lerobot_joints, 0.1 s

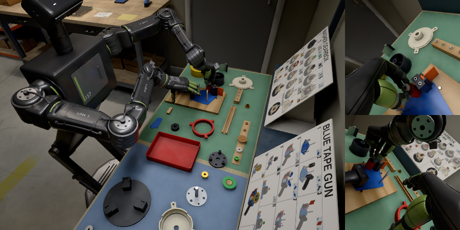R joints 79 -5 -89 101 30 -78 75, 405 215 129, 22 14 -97, 79 55 26, 96, tips 15 -12 123, 21 106 124, 4 106 125, -13 107 122, -28 104 102. L joints 98 63 -110 108 57 -96 121, 462 406 84, 0 0 -100, -27 -96 0, 12, tips 15 -33 125, 24 -61 126, 6 -59 126, -10 -42 58, -22 -41 53. Torso joints 437. Base. Camera 713 -524 799, -33 63 -70, 92 40 -7
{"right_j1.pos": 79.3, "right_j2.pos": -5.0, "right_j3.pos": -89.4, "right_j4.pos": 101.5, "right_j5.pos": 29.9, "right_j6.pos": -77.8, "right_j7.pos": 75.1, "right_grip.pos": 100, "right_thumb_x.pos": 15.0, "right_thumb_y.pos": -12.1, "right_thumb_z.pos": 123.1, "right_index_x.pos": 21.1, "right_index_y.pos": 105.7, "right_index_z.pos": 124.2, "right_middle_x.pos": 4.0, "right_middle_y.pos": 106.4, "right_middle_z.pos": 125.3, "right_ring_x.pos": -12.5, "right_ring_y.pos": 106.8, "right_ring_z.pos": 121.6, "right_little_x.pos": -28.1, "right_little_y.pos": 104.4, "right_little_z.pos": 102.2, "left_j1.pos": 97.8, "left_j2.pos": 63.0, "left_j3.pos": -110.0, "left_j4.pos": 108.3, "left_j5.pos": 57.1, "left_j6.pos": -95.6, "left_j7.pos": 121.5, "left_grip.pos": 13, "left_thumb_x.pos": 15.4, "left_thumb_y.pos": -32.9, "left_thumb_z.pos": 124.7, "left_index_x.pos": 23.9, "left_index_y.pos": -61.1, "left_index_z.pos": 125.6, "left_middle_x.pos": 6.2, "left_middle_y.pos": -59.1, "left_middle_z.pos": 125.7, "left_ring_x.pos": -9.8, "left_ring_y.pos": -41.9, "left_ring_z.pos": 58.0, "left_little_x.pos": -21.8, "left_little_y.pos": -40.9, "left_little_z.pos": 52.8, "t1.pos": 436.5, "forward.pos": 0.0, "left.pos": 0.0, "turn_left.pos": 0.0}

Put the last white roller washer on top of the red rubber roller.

{"right_j1.pos": 79.3, "right_j2.pos": -5.1, "right_j3.pos": -89.4, "right_j4.pos": 101.5, "right_j5.pos": 29.9, "right_j6.pos": -77.8, "right_j7.pos": 75.1, "right_grip.pos": 100, "right_thumb_x.pos": 14.9, "right_thumb_y.pos": -12.0, "right_thumb_z.pos": 123.1, "right_index_x.pos": 21.1, "right_index_y.pos": 105.6, "right_index_z.pos": 124.3, "right_middle_x.pos": 3.9, "right_middle_y.pos": 106.3, "right_middle_z.pos": 125.3, "right_ring_x.pos": -12.6, "right_ring_y.pos": 106.7, "right_ring_z.pos": 121.6, "right_little_x.pos": -28.2, "right_little_y.pos": 104.3, "right_little_z.pos": 102.2, "left_j1.pos": 97.1, "left_j2.pos": 62.9, "left_j3.pos": -110.1, "left_j4.pos": 108.1, "left_j5.pos": 56.6, "left_j6.pos": -95.1, "left_j7.pos": 121.8, "left_grip.pos": 0, "left_thumb_x.pos": 15.4, "left_thumb_y.pos": -41.4, "left_thumb_z.pos": 122.5, "left_index_x.pos": 23.0, "left_index_y.pos": -56.7, "left_index_z.pos": 124.4, "left_middle_x.pos": 6.1, "left_middle_y.pos": -55.3, "left_middle_z.pos": 124.3, "left_ring_x.pos": -9.9, "left_ring_y.pos": -42.1, "left_ring_z.pos": 57.8, "left_little_x.pos": -21.5, "left_little_y.pos": -40.9, "left_little_z.pos": 52.7, "t1.pos": 436.5, "forward.pos": 0.0, "left.pos": 0.0, "turn_left.pos": 0.0}
